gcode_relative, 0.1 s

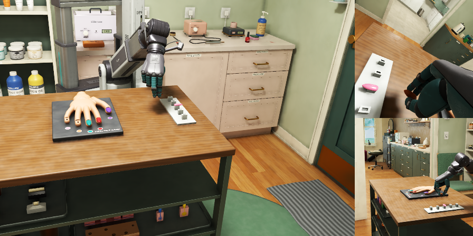R 644 -177 75, 2 0 -100, 74 -67 1, 10, tips 14 35 122, 23 60 122, 6 61 123, -8 28 64, -17 31 56. Camera 1547 -851 524, -68 59 -44, 63 78 6

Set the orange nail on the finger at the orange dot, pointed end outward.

G91 G1 X-0.2 Y-19.1 Z2.5 A-0.2 B-0.3 C-4.3 S0.0
